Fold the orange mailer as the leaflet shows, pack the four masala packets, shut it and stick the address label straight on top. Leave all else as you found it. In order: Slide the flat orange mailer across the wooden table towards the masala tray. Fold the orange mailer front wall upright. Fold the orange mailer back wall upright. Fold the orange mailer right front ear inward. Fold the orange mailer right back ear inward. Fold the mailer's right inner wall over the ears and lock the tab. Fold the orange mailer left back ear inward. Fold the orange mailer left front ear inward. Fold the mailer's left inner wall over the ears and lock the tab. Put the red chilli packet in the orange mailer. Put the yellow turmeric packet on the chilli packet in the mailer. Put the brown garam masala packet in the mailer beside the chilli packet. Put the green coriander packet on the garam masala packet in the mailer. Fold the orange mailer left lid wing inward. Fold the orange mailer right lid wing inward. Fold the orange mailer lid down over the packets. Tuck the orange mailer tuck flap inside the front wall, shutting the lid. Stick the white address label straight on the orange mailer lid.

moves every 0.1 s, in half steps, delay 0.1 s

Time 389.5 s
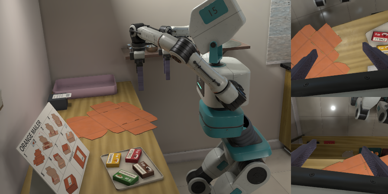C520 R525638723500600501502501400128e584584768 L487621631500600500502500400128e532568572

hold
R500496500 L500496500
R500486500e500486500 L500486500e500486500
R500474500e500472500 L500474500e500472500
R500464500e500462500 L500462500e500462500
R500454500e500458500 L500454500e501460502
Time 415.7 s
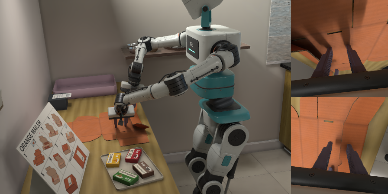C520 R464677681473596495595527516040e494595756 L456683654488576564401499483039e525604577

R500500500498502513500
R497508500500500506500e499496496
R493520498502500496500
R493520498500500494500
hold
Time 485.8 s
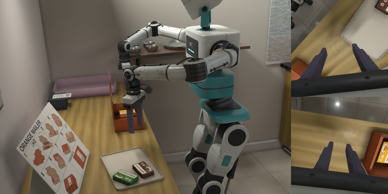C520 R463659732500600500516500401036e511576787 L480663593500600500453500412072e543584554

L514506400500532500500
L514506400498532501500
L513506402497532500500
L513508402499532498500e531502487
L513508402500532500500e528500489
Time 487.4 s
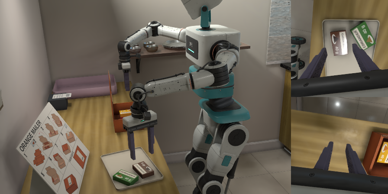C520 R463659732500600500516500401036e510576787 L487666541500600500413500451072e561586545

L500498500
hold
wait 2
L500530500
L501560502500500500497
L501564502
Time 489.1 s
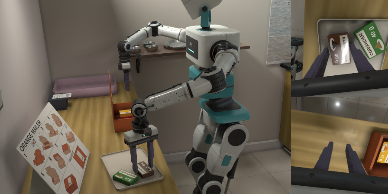C520 R463659732500600500516500401036e510576787 L487682542501600500413500451060e558592546

hold
L500500500500500500497
hold
L500500500500500500497
hold
hold
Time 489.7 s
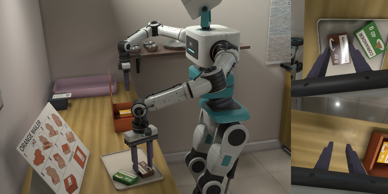C520 R463659732500600500516500401036e510576787 L487682542501600500413500451053e558592546

hold
L498460510500498500500
L497424527500494500500
Re500502500 L492432555501484502500e503472497
L489464581500474500500e485480505
L486480597500468500500
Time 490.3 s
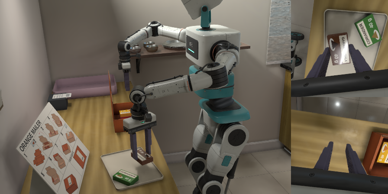C520 R463659732500600501516501401036e511576787 L486669553500600500419500441053e559586546

L486484602500466500500
L487484604502466499500
L486484605502466499500
L484484604500466500500e454490527
L486484602500466500500e454486529
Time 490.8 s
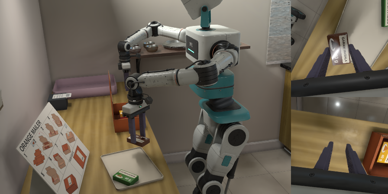C520 R463658732500600501516501401036e510576787 L482665582500600499442499418053e549585551

L486484602503466500500e448492535
L486486602502466499500e451492538
Re500496500 L484484604500466500500
L487486604500468500500
L484486604501470502500
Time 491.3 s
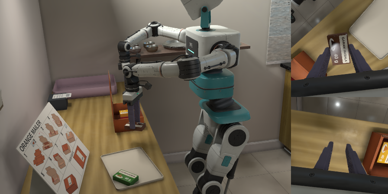C520 R463658732500600500516500401036e510576787 L477661611500600499471499404053e534581563

L483492602503470500500
L480494602501472502500
L481496604500476500500
L480498602500478500500
L479500601501480502500
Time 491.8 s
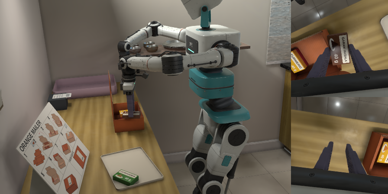C520 R463659732500600501516501401036e510576787 L472659639501600499496499400053e519583582

L479500601501480502500e466500583
L480506596501480502500e468502588
L483524578501484502500
L488548553501488502500
L494574527501492502500
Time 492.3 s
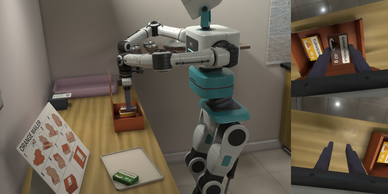C520 R463659732500600501516501401036e510576787 L468665662500600499512499401053e512586603

L498588507500494500500
L500578500
L500556500501498502513e503524503
L500528500
L499508498
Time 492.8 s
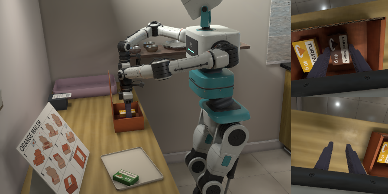C520 R463659732500600501516500401036e511576787 L467682663500600500516500401053e512595606

hold
hold
hold
L500492500
L500454500
L502416499500500500506
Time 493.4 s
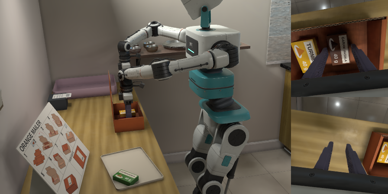C520 R463659732500600500516500401036e511576787 L467681663500600500515500401066e512593605

L504408489500502500500
L506420476499504498500e505454469
L509450447499508498500e514464448
L517480419500512500500e522482422
L521496402502514499500e529494414
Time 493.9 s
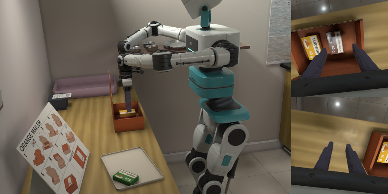C520 R463659732500600500516500401036e510576787 L468661657500600500512500401072e514584598

L521496399500514497500e536496416
L521500399499514498500e541498419
L518500399499514498500e545498424
L514502398499516498500e544494435
L508502400499516498500
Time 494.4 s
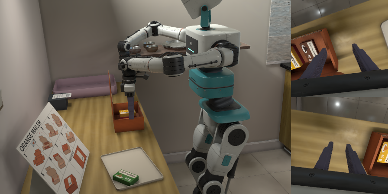C520 R463658732500600500516500401036e510576787 L475661626500600500497500400072e527582570

L503502402500516500500
L498502401500516500500
L496506400497516500500
L494506402497516500500
L493506403500518500500e530500474
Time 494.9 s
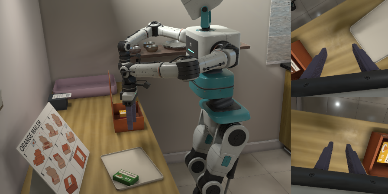C520 R463658732500600500516500401036e511577787 L475661601500600500483500401072e537584560

L493506400500518500500e532498475
L493506400498516501500e527502479
L493506403498516501500
L491506402498518501500
L493506400499518498500
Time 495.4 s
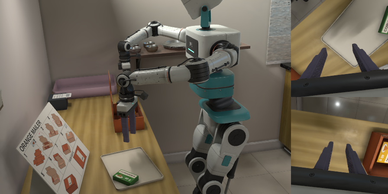C520 R463659732500600500516500401036e511576787 L473663571500600500465500406072e545585553

L494506402499518498500
L493506403498518501500
L493506403498518501500e493502504
L493504403498518501500
L491504402498518501500
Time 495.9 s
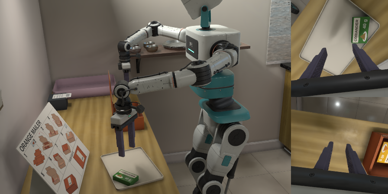C520 R463659732500600501516501401036e511576787 L471665544500600500450500413072e544587554

L492506406497516500500
L496504443497510500500
hold
L499500498
hold
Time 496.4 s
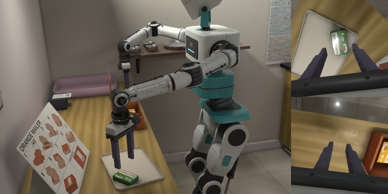C520 R463659732500600501516500401036e511576787 L470666529500600500442500419072e538589558

L499506498
L499530498498504501500
L499556498498508501497
L499560498500506500500
L497550500500504500500
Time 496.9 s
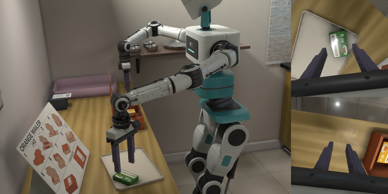C520 R463659732500600500516500401036e511576787 L470672528499600499439499420072e538593559

L497538500
L500530500498502501497
L500516500
L502504499500500500497
hold
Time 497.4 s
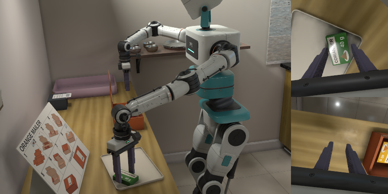C520 R463659732500600501516500401036e511576787 L470682528499600499438498422063e536598562

L498500501500500500497
hold
L500500500500498500497
hold
L502500499500500500497
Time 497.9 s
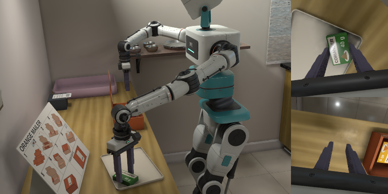C520 R463659732500600500516500401036e511576787 L470682528499600499438499421057e536598562

hold
L500500500500500500497
hold
hold
hold
L499460511
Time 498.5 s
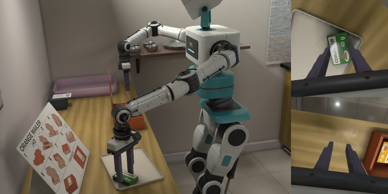C520 R463659732500600500516500401036e511576787 L470682528499600499438499421053e536598562

L498426525500498500500e526450466
L504436550500490500500e534450466
L509466580502486499500
L509482596502482499500
L507484603502480499500
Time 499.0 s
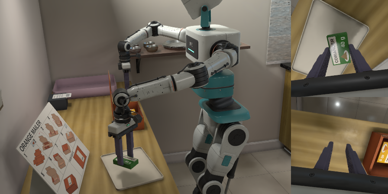C520 R463659732500600501516500401036e510576787 L471669545499600499446498416053e545588553

L505486604503482500500
L507488603503482500500
L508488601502480499500e494486502
L508486604502480499500e485486510
L507486603502480499500e481490514
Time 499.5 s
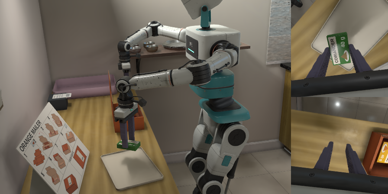C520 R463659732500600501516501401036e510576787 L473665573499600499462499407053e544585554

L508486601502480499500e478492517
L508486601502480499500e472492522
L507488603503482500500e467494526
L507488603501482502500e467494529
L507488603500480500500e464494534
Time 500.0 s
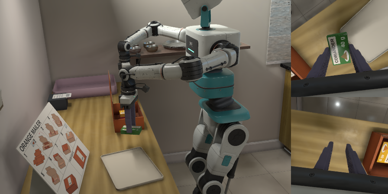C520 R463658732500600501516501401036e510576787 L474662598500600499478499402053e538583558

L504488600502480499500e460496540
L500488601502482499500e457494548
L496494602502484499500e455498555
L490496601501484502500e453496565
L484496601501486502500
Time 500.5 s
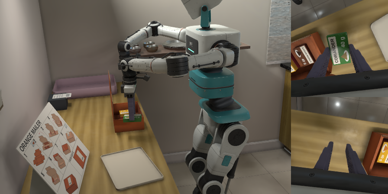C520 R463659732500600501516501401036e510576787 L474659630500600499497499400053e524582575

L480498599502486499500
L479498601502486499500
L480504599501486502500
L482512589501488502500e473508579
L485524574501490502500e481508570
